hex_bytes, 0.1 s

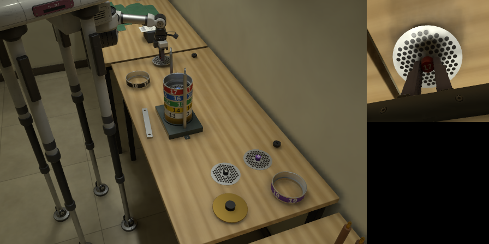R -123 1002 1760, 0 100 0, 34 0 -94, 20. Base. Camera 1034, 0 65 76, 100 0 0

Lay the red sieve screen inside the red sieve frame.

7E87B96FA800800800FED800800800
